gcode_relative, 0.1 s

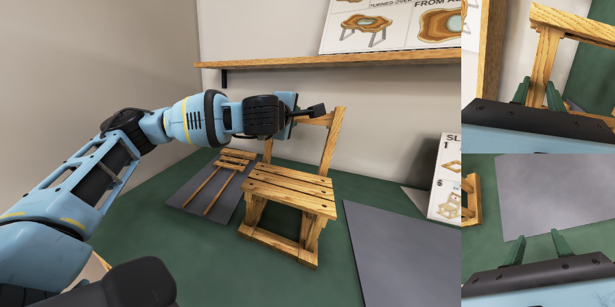R 456 -214 150, 55 16 -82, 27 -96 -1, 52. L 666 238 333, 98 6 -17, -17 -5 -99, 33. Base. Head 43 26. Camera 202 63 434, 66 61 -44, 68 -73 0

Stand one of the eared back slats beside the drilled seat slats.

T2 G91 G1 X-1.6 Y-0.3 Z-11.1 A0.0 B0.0 C0.0 S0.0
